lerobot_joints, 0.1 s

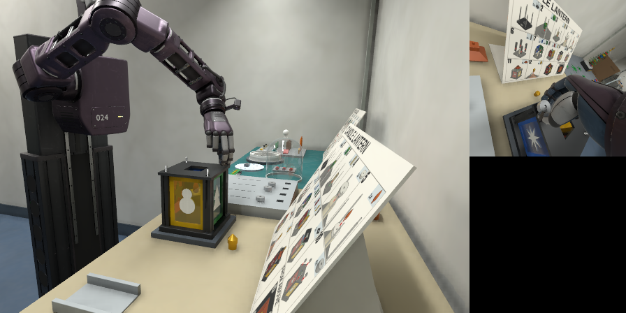R joints 116 0 -125 95 85 -79 131, 509 25 136, 1 -1 -100, 76 -65 1, 18, tips 12 23 104, 20 54 105, 6 54 105, -8 36 47, -18 35 43. Torso joints 641. Base. Camera 900 -563 287, -51 84 -20, 85 52 2
{"j1.pos": 116.4, "j2.pos": -0.3, "j3.pos": -124.8, "j4.pos": 94.9, "j5.pos": 85.2, "j6.pos": -78.9, "j7.pos": 131.5, "grip.pos": 22, "thumb_x.pos": 11.7, "thumb_y.pos": 23.4, "thumb_z.pos": 104.1, "index_x.pos": 20.0, "index_y.pos": 54.3, "index_z.pos": 105.1, "middle_x.pos": 5.6, "middle_y.pos": 53.7, "middle_z.pos": 105.1, "ring_x.pos": -8.3, "ring_y.pos": 35.6, "ring_z.pos": 46.7, "little_x.pos": -18.0, "little_y.pos": 34.6, "little_z.pos": 43.0, "t1.pos": 640.8, "forward.pos": 0.0, "left.pos": 0.0, "turn_left.pos": 0.0}

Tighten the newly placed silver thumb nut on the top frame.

{"j1.pos": 118.3, "j2.pos": -8.0, "j3.pos": -130.7, "j4.pos": 84.7, "j5.pos": 100.8, "j6.pos": -81.2, "j7.pos": 139.5, "grip.pos": 3, "thumb_x.pos": 14.3, "thumb_y.pos": 37.9, "thumb_z.pos": 100.0, "index_x.pos": 18.4, "index_y.pos": 46.5, "index_z.pos": 102.4, "middle_x.pos": 5.4, "middle_y.pos": 47.7, "middle_z.pos": 102.9, "ring_x.pos": -8.3, "ring_y.pos": 35.5, "ring_z.pos": 46.6, "little_x.pos": -17.5, "little_y.pos": 33.9, "little_z.pos": 43.7, "t1.pos": 641.8, "forward.pos": 0.0, "left.pos": 0.1, "turn_left.pos": 0.0}
